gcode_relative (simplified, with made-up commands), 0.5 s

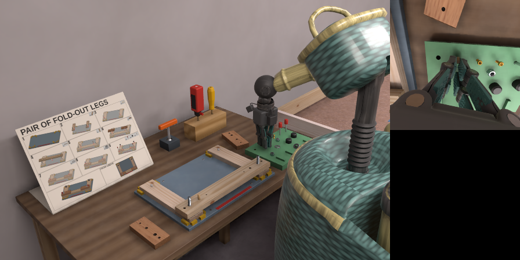R 700 -301 48, 1 0 -100, -2 -100 0, 7. Camera -418 644 862, 77 -44 -46, -52 -85 -5

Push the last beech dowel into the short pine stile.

G91 G1 X-26.1 Y31.2 Z59.4 A0.0 B0.0 C0.0 S0.0
